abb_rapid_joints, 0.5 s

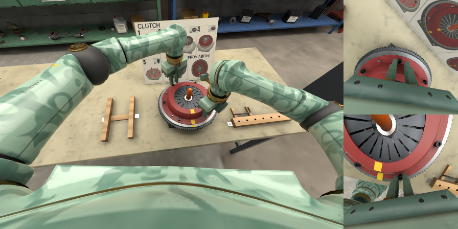R joints 62 38 -67 122 114 -131 86, 377 -144 99, 0 0 -100, 61 -79 0, 12. L joints 87 0 -90 53 113 -102 -57, 563 0 98, 1 0 -100, 62 -78 0, 20. Torso joints 350. Base. Camera 128 1 528, 49 1 -87, 2 -100 0
T_ROB_R: MoveAbsJ [61.6,37.8,-66.9,122.4,114.4,-131.0,85.9], vmax, fine, tool0;
T_ROB_R: g_MoveTo 12.2;
T_ROB_L: MoveAbsJ [86.9,0.1,-89.9,53.3,113.4,-101.6,-56.5], vmax, fine, tool0;
T_ROB_L: g_MoveTo 19.9;
Set_torso [349.6];
Set_base [0.0,0.0,0.0];

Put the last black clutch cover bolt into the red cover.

T_ROB_R: MoveAbsJ [59.6,38.5,-66.6,123.0,112.3,-130.2,84.8], vmax, fine, tool0;
T_ROB_R: g_MoveTo 0.2;
